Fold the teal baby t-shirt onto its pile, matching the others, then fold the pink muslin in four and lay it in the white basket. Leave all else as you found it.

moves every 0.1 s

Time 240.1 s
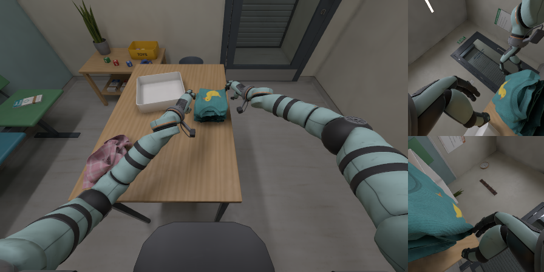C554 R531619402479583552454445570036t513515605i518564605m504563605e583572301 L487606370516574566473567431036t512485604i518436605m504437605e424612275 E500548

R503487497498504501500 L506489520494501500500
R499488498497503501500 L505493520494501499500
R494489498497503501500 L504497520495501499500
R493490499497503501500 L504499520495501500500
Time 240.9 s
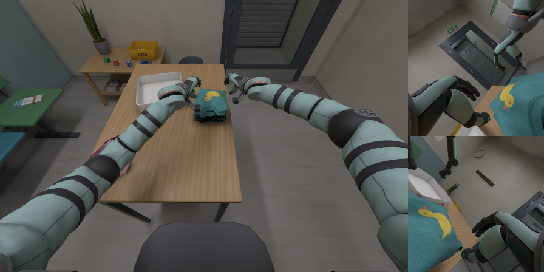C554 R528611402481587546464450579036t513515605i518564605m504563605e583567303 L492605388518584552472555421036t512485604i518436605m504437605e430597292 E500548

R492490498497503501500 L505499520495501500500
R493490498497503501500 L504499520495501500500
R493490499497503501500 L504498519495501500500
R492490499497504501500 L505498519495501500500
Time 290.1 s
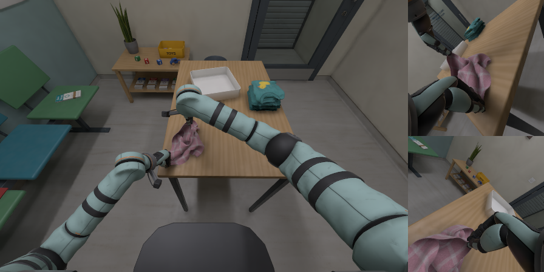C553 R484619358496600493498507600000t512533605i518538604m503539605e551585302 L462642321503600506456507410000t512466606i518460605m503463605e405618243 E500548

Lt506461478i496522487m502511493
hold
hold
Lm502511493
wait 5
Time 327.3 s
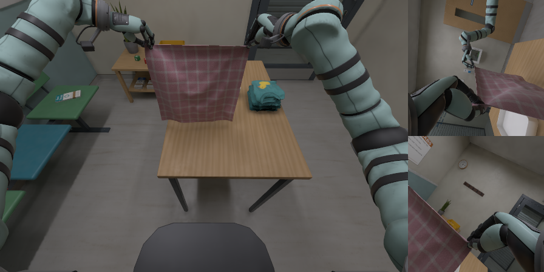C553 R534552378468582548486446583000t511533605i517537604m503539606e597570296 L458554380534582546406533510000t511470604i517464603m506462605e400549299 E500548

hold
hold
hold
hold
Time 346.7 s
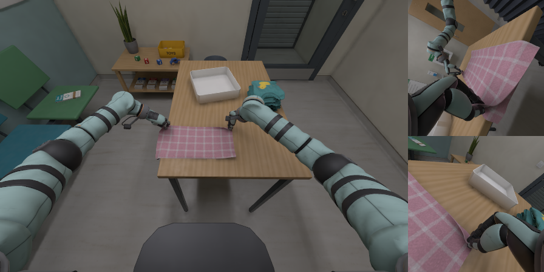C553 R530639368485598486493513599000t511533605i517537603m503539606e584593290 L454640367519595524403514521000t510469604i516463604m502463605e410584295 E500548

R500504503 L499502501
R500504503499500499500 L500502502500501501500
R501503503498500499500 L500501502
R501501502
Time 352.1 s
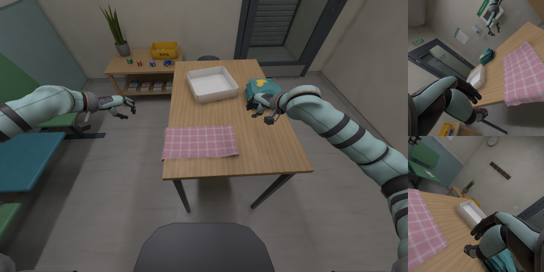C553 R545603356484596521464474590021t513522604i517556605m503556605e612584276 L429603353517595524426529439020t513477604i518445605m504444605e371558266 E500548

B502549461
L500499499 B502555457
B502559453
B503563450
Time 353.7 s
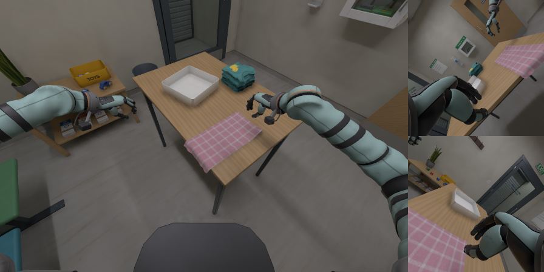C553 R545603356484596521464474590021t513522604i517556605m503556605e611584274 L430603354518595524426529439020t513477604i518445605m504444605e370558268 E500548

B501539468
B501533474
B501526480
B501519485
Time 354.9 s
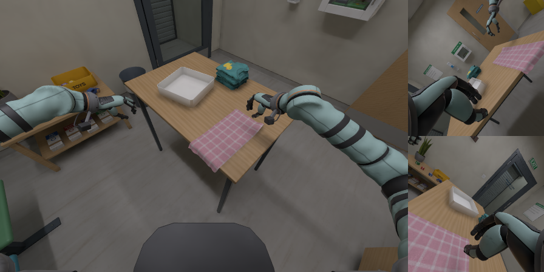C553 R545603356484596521464474590021t513522604i517556605m503556605e612584275 L430603353518595524426529439020t513477604i518445605m504444605e371558265 E500548

hold
hold
B500501499
B501505493
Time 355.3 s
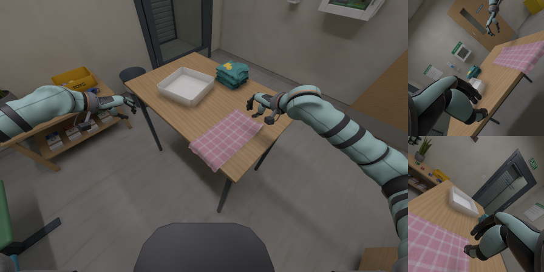C553 R545603356484596521464474590021t513522604i517556605m503556605e612584275 L430603353518595524426529439020t513477604i518445605m504444605e371558266 E500548

B502512483
B504520472
B506528461
B507534452
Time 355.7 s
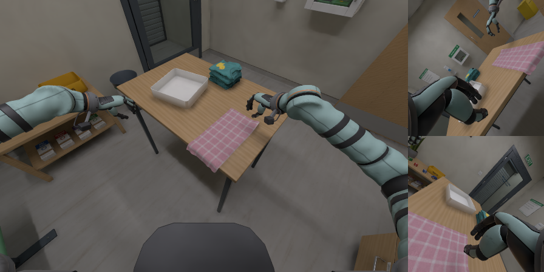C553 R545603356484596521464474590021t513522604i517556605m503556605e611584276 L429603354517595524426529439020t513477604i518445605m504444605e370558266 E500548

B509540443
B510545436
B511548431
B513551427
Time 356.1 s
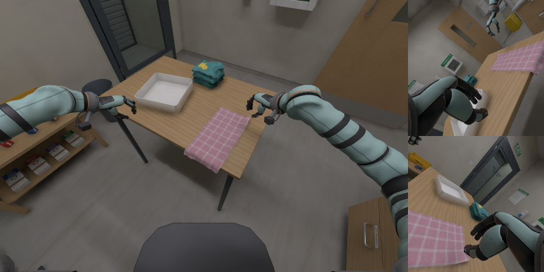C553 R545603356484596521464474590021t513522604i517556605m503556605e611584273 L430603354518595524426529439020t513477604i518445605m504444605e370558270 E500548

B514554423
B513555421
B513554422
B513553425
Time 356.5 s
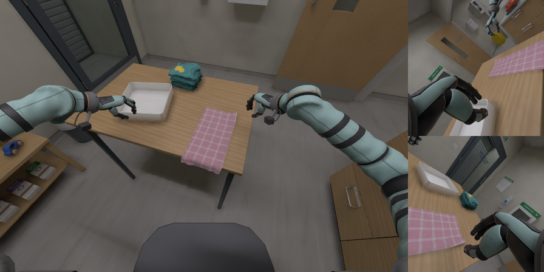C553 R545603356484596521464474590021t513522604i517556605m503556605e611584273 L430603354518595524426529439020t513477604i518445605m504444605e370558270 E500548

B512551428
B511547433
B510542440
B508537448
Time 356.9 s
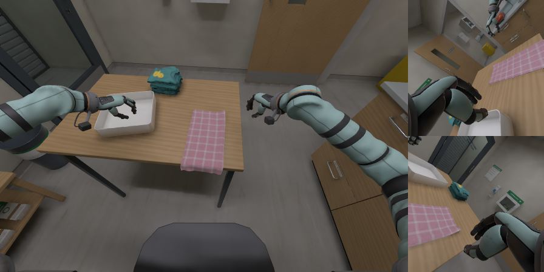C553 R545603356484596521464474590021t513522604i517556605m503556605e613584275 L430603354518595524426529439020t513477604i518445605m504444605e372558266 E500548

B507531456
B505524466
B503516477
B502509487
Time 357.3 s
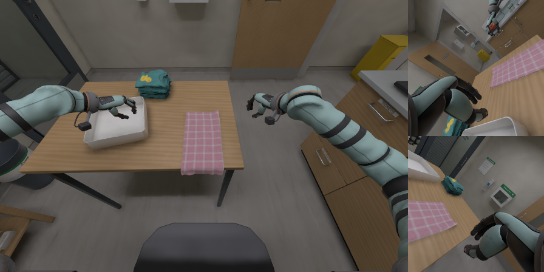C553 R546603356484596521464474590021t513522604i517556605m503556605e614584275 L430603353518595524426529439020t513477604i518445605m504444605e373558265 E500548

hold
hold
hold
hold
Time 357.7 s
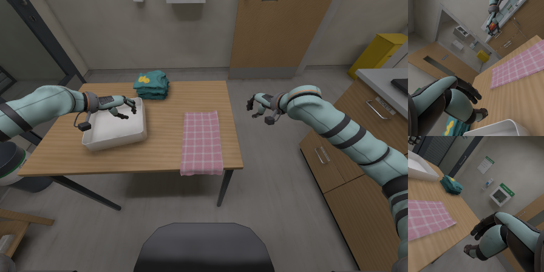C553 R545603356484596521464474590021t513522604i517556605m503556605e612584275 L430603353517595524426529439020t513477604i518445605m504444605e371558265 E500548

hold
R492507484505501502500t500497500i500503500m500504500 L512508485503495496500t500504500i500496500m500497500
R485516468510501504500t500491500i500509500m500509500 L525516471506491492500t500509500i500490500m500491500
R485516464511501504500t500486500i500514500m500514500 L530515465508492491500t500514500i500485500m500486500e494515480
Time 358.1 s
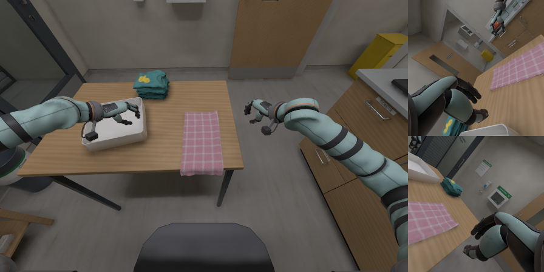C553 R542607349481594528465467588027t513520604i517559605m503559605e613590268 L435607347521593529432535436026t513480604i518441605m504441605e370557261 E500548

R486515467511501504500 L531513466507493491500t500512500m500488500e498544475
R485516468510501504500 L530515468507492491500e507570467
R483518466511501504500 L529518469508491490500e519584457
R482519464512502504500 L529519467508490490500
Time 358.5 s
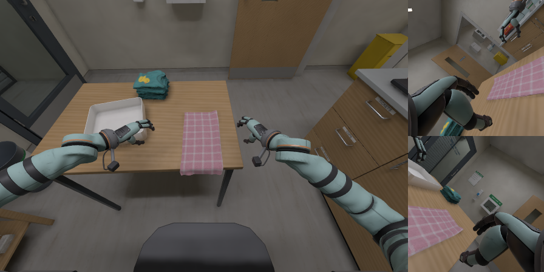C553 R535614336477587543469451582049t513509604i517570605m503570605e609605253 L449614334530586542446551433049t513491604i518430605m504430605e372583247 E500548

R482519463512502504500 L530519465508489490500
R483519463512502504500 L530518465508488490500
R482520463512501505500 L531519465508489491500
R484522468511501504500 L529520470508490493500
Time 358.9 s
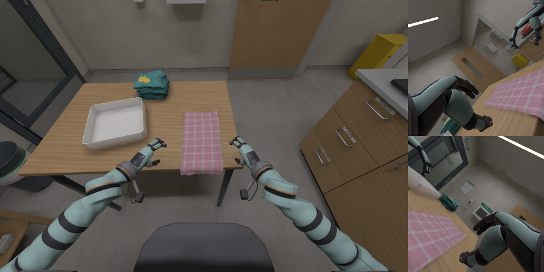C553 R527622321473576559475435572050t513508604i517570605m503570605e597617228 L462622320534575557466566433050t513492604i518429605m504429605e396613221 E500548

R486524478508501502500 L524523479507491497500
R487525485507502500500 L520525486506492500500
R488526488506502500500 L519525488505493500500
R489526488505501500500 L519525488505492500500
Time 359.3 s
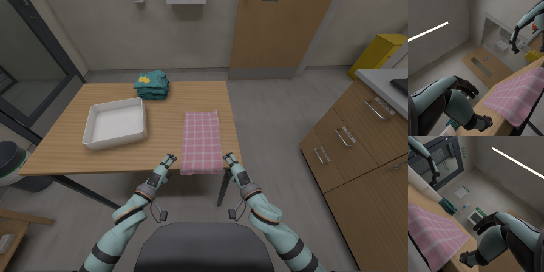C553 R521631314473569567478428565050t513508604i517570605m503570605e580621209 L470632313529569567475573436050t513492604i518429605m504429605e421620203 E500548

R489525487506501499500 L519525487505492500500
R491522491505501499500 L516521491504494500500
R494516499 L509515499
R496511505 L504511506
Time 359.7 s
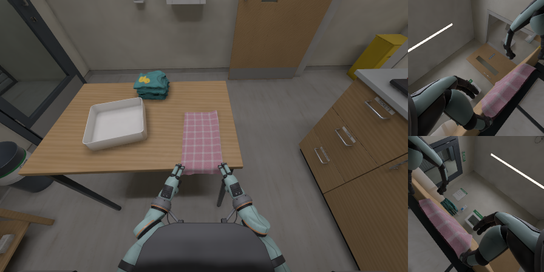C553 R517642311474564573478423560050t513508604i517570605m503570605e559620199 L477642310522564574482577439050t513492604i518429605m504429605e439619196 E500548

R497509508 L503510509
R498508508 L502508508
R500505507 L501506507
R500504506 L500504506
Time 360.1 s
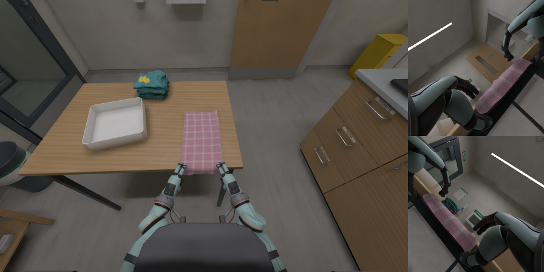C553 R516646314474564572478423560050t513508604i517570605m503570605e556621201 L478646313522564573482577438050t513492604i518429605m504429605e441621199 E500548

R500504507 L500503506
R500502506 L500502506
L500501503
hold
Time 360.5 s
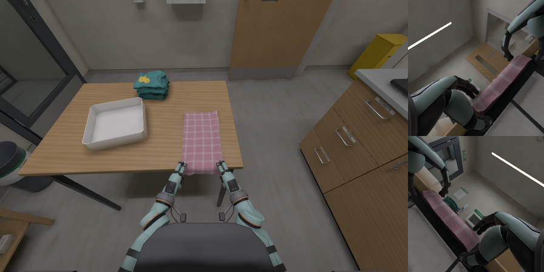C553 R516648316474564572478423560050t513508604i517570605m503570605e555622203 L478648315522564573482577438050t513492604i518429605m504429605e441622202 E500548

R500499499
hold
hold
hold
R500499501 L500499501
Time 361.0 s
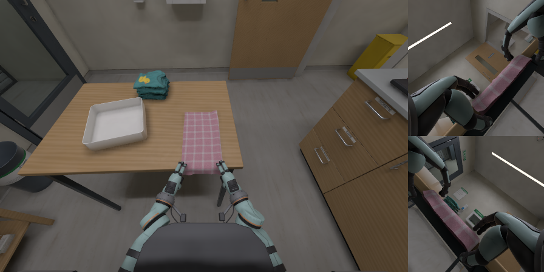C553 R516648316474564572478423560050t513508604i517570605m503570605e555622203 L478648315522564573482577438050t513492604i518429605m504429605e441622202 E500548

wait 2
R500499500
hold
L500499500
R500501500 L500501501
R500502501 L500502501
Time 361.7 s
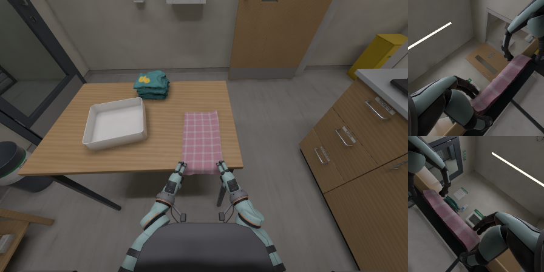C553 R516648316474564572478423560050t513508604i517570605m503570605e555622203 L478648315522564573482577438050t513492604i518429605m504429605e441622202 E500548

R500503501 L499503500
R500503501 L499503501
R500501501 L500502502
R500500503 L500500503
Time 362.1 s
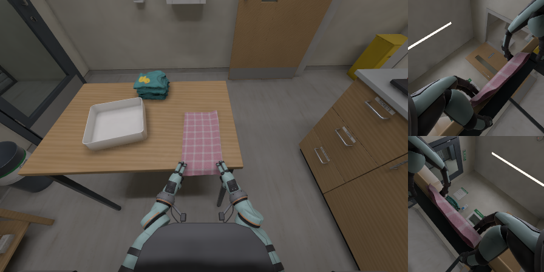C553 R516650317474564572478423560051t513508604i517571605m503571605e553622204 L478650316522564574482577439051t513492604i518429605m504428605e441622203 E500548

R500500505 L500500504m500502500
R500500505 L500500505
R500500505i501499500 L500500505
R500500504 L500500504i500501500
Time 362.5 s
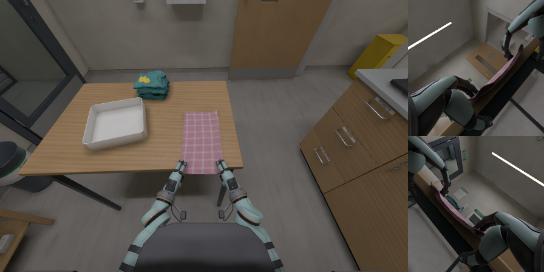C553 R516650318474564573478423560051t513508604i518571605m503571605e554623206 L478650318522564574482577439051t513492604i518429605m504428605e441623204 E500548

R500500504 L500500504i500502501
R500500504 L500500504m499503501
R500500503
Ri500498501
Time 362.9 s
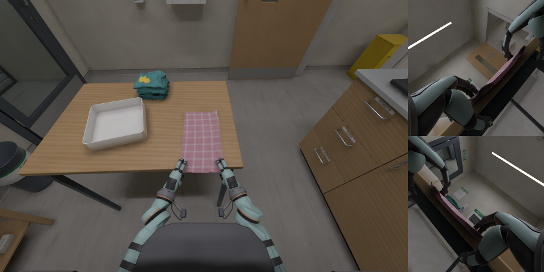C553 R516650320474564573478423560051t513508604i518571605m503571605e554623207 L478650319522564574482577439051t513492604i518429606m503428606e441623206 E500548

Rm500499501 Lm500503500
hold
Ri499497500
Rm500498500 Lm500503499
Rt500502500i499499500m500497500 Lt500497500i500501499m500504499
R499498501t500506500i500496499m500494499 L501499501t500494500i500503499m500506499
R499496501 L501497501i500504500m500505500
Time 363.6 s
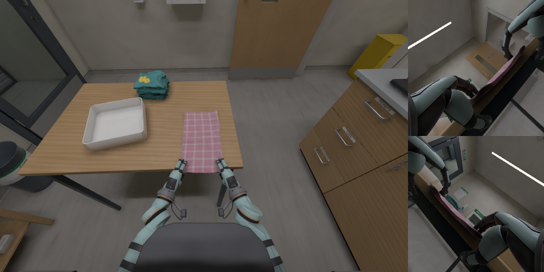C553 R516649320474564573478423560046t513511604i518570605m503569606e554623207 L478649319522564574482577439046t513489604i518430605m503430605e441623206 E500548

R499495501t500505500i500496500m500494500 L502495501t500495500i500505500m501500500
R498495500i500495500 L502495500i500505500m500498500
R498494500t500506500i500495500m500498500 L502494500t500495500m500502500
R499494501t500499500i500499500m500498500 L501494501t500501500i500501500m500501500
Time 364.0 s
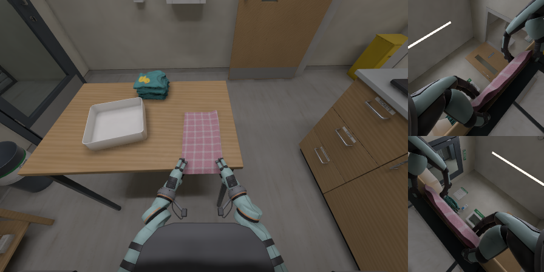C553 R515647320475564572478423560036t513516604i518564605m503565606e556624207 L479647319522564573482577438038t513484604i518435605m503431605e441623205 E500548

R499495501t500503500i500498500m500497499 L501495501t499500500i500501500m500505500
R498495501t500499500i500499500m500499500 L501495501t500497500i500503500m500501500
R498495501i500499500 L501495501t501486498i500509499m500504499
R499495501 L501495501t500501500i501500500m500503500
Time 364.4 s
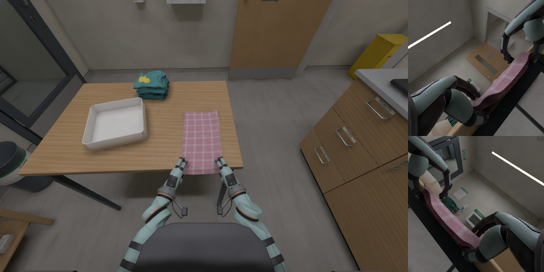C553 R515646320475564572478423560035t513516604i518563605m503563605e557624208 L479646319522565573482576438032t513482604i518441605m503434605e441623206 E500548

Li500498500
R500498500
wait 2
R500498499t500504500i500496500m500495500 L500498499t500496500i500504500m500505500
R500497499t500505500i500495500 L500497499t500495500
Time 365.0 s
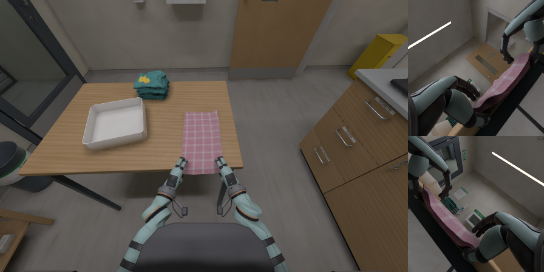C553 R515645320474564572478423560034t513516604i518563605m503562605e558624208 L479645319522564573482577438036t513486604i518438605m504437605e441623206 E500548

R500496499m500495500 L500496498t500495500i500504500m500505500
R501496499t500501500i500496500m500494500 L499496498t500501500i500504500m500505500
R501496498t500499500i500496500m500495500 L499497499i500504500m500505500
Ri500496500m500494500 L500497499i500504500m500505500
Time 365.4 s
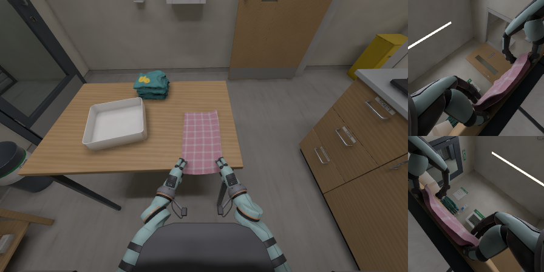C553 R515644320474564572478423560025t513519605i518557605m503555606e560624208 L479644319522564573482577438028t513484604i518443605m504444605e441623205 E500548

R500497499i500495500m500494500 L500496498i500504500m500505500
R500496498i500495500m500494500 L500496498i500504500m500505500
R501496498i500495500m500494500 L500496498i500504500m500505500
R501497499i500495500m500494500 Li500504500m500505500
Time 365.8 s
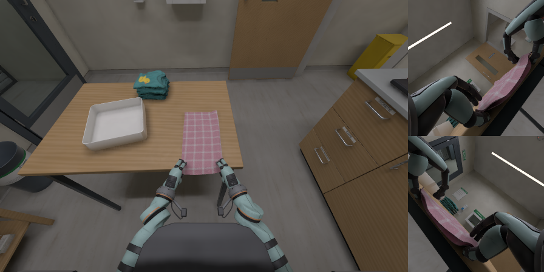C553 R515643319474564572478423560020t513518605i517551605m503548606e561624207 L479643318522564573482577438024t513485604i518448605m504450605e440623204 E500548

Ri500495500m500494500 L499498499i500504500m500505500
R500498499i500495500m500494499 L499498499i500504500m500506500
Ri500495500m500494499 Li500505500m500506500
R501499499i500495500m500495500 L500499499i500505500m500506500
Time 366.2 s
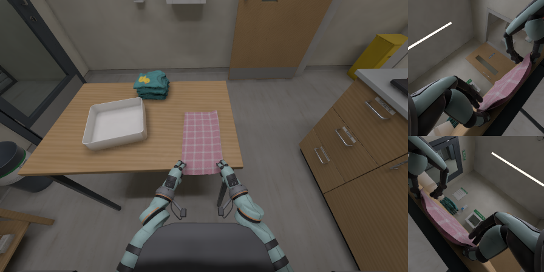C553 R515643319474564572478423560014t513518605i518546606m503542605e561624207 L479643318522564573482577438019t513485604i518452605m504455606e440622204 E500548

R501499499i500494499 Li500505500m500506499
R500499498i500494499m500498500 L500499499i500505499
Rt500511498i500495498m500497498 L500499498i500505499
R500499499t502524493i499488494m501493495 Li500505499m500501500
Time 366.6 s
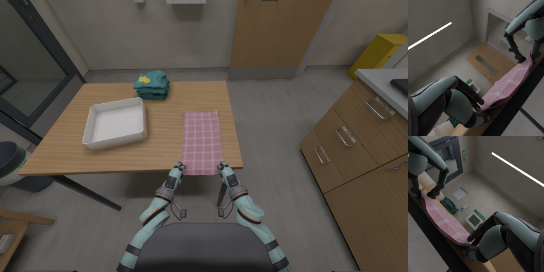C553 R515643318474564572478423560006t513519604i518538604m503538605e561624207 L479643317522564573482577438012t513485604i518458605m504462605e440622203 E500548

Rt503535486i497482489m501490493
R501499500t504534484i498481488m502490494 Lt500490499i500502499m500501499
Lt502476494i499510495m501506496
Lt503465487i498517490m501510494
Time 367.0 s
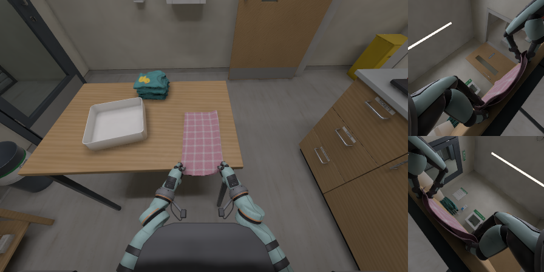C553 R515643318474564572478423560000t513526603i517537604m503536604e561624207 L479643317522564573482577438002t513477604i517464603m504463604e440622203 E500548

Rt504533484i497479487 Lt504466485i498519488m501511494
hold
Li498521487m501510494
Rt504534483i496478486 Lt504468484i497522486
hold
Lt503468484
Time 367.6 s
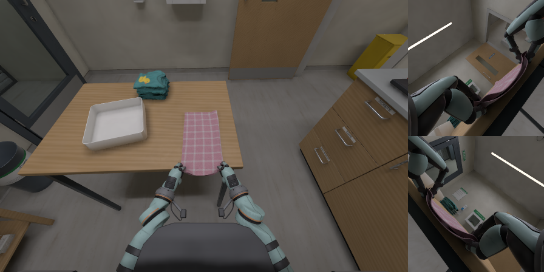C553 R515643318474564572478423560000t513527604i518538604m503536605e561624207 L479642317522564574482577439000t514473603i518462604m504464605e440622203 E500548

hold
R500495501499500500500 L499496501499500500500t503467484
R500491503498500500500e513501507 L499492502498500501500
R499489504498500499500e515502510 L500489503498500501500
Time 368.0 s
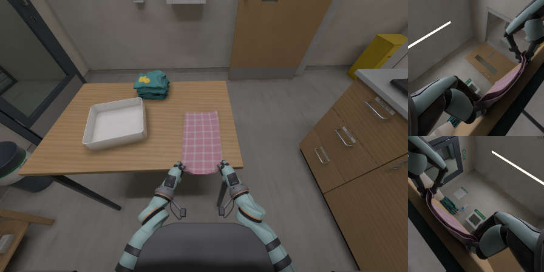C553 R515641319475565571478424562000t513527604i518538604m503536605e564624208 L479641318522566572481575437000t514473604i518462604m504464605e440622203 E500548

R499488503498500499500e517502511 L500488503498500500500
R500488502498500500500 L500488503498500500500
R500487503498500499500 L500487503498500501500
R499488503498500499500 L500488503498500501500
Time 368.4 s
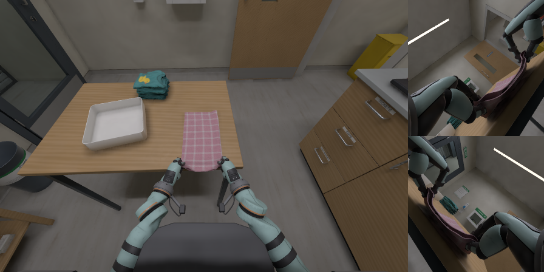C553 R515636320476568569477427564000t513527604i518538604m503536605e571624213 L479636319521568570481573435000t514473604i518461604m504464605e438623205 E500548

R500488503497500499500 L500489503498500501500
R500486505496500499500 L500487505496500501500
R500485507496500499500 L500485508495500500500
R499485508495500500500 L500484509495500500500
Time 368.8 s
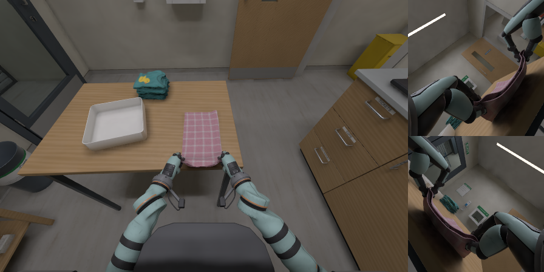C553 R515631322477572566476430568000t513527604i518538604m503536605e576625220 L479631321521572567480570431000t514473604i518462604m504464605e437624209 E500548

R499484509494500500500 L500484509495500501500
R500484509495500499500 L500484508494500501500e492504520
R500484509495500499500 L499484508494500501500e488504524
R499483509495500499500 L499484508495500500500e488503525
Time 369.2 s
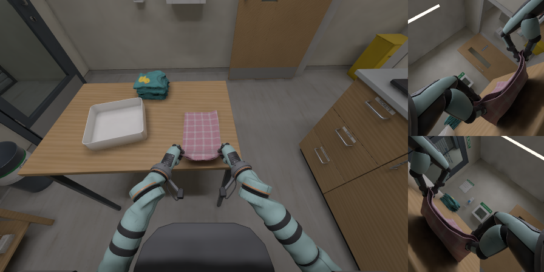C553 R515625326477577560476436573000t513527604i518538604m503536605e579625230 L478625325520577560479563425000t514473604i518462604m504464605e434626218 E500548

R499484508494500499500 L500484509495500500500e489502527
R499485510494500499500 L500485511494500501500e489501532
R500486514493499499500 L499486514493501501500e489500536
R500487515492499499500 L499486515492501500500e490499538
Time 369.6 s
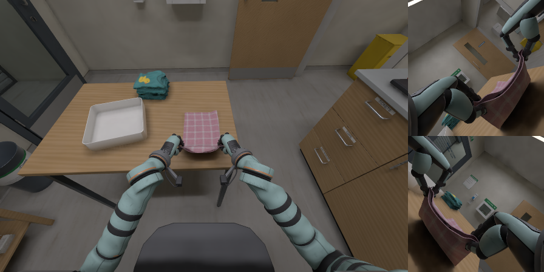C553 R515620331478583552475444579000t513527604i518538604m503536605e578624241 L478619330520583553478556420000t514473604i518462604m504464605e429627231 E500548

R500487515492500499500 L500487515492500501500e491497538
R500486515493500499500 L500487514493500501500e491494538
R499485514493500499500 L499486514493501501500e492492537
R499486513493499499500 L499486514492501500500e499492534
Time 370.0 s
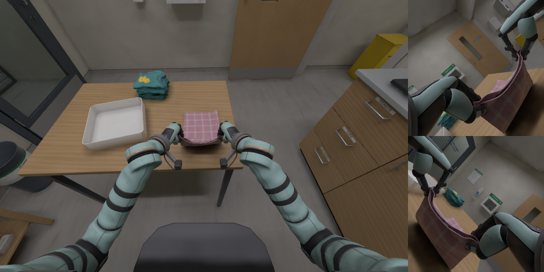C553 R515614337479588542474454585000t513527604i518538604m503536605e575623253 L478615336519588543477546414000t514473604i518462604m504464605e425624247 E500548

R500487514492499499500 L499486514492500500500e506493531
R500489516492500498500 L500488516492500501500
R500491517492500498500 L500491517492501501500
R500492518492499499500e494487528 L500493517492501501500e501487531
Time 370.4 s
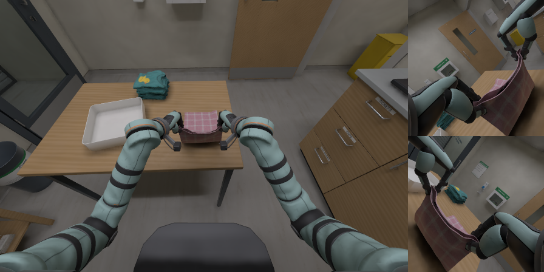C553 R515610344480593530472465589000t513527604i518538604m503536605e571619264 L478610343519593531476535409000t514473604i518462604m504464605e428621260 E500548

R499492518492499499500e495486528 L500492518492501501500e493483533
R499492518491499498500 L499492518491501501500i496522486e497483531
R499492518491499498500 L499492518491501501500
R499492517492499499500 L500492518492501501500
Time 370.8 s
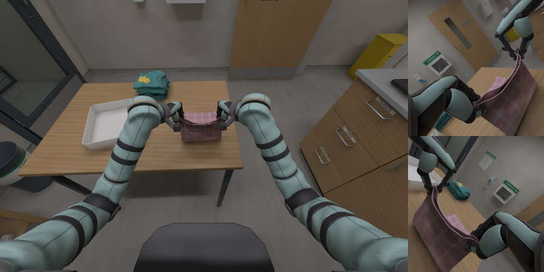C553 R514608353482597515469480593000t513527604i518538604m503536605e568612276 L478608352518597516474521406000t514473604i518462604m504464605e428614273 E500548

R500493516493499499500 L500493516492501501500
R500495510495500499500 L500494510
hold
L500497499500500500500
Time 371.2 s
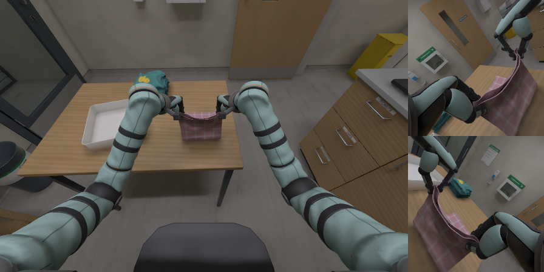C553 R514607356483598509469486594000t513527604i518538604m503536605e566608281 L478606355517598510473515405000t514473604i518462604m504464605e430610279 E500548

L500498498
R501498499
hold
hold
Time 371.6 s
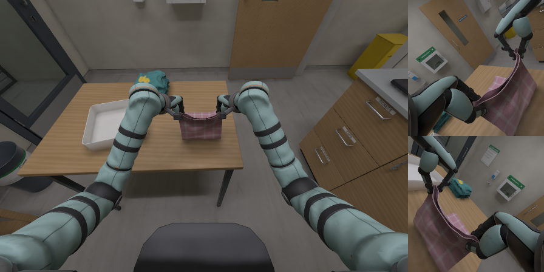C553 R514606356483598509469486594000t513527604i518538604m503536605e566608282 L478606356517598510473515405000t514473604i518462604m504464605e430610280 E500548

hold
hold
R500498498 L500498498
R500498497 L500498497 B502500500
R501499495 L500499495 B504500500
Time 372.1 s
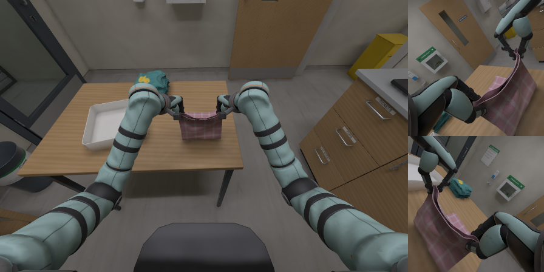C553 R514606356483598510469486594000t513528604i518538604m503536605e566608282 L478606355517598510473515405000t514473604i518462604m504464605e430610280 E500548

R501499493 L501499494 B506500501
R501499491 L502499492 B508500502
R502499490 L502499489 B509500502
R502498488 L502499488500501500500 B511500502
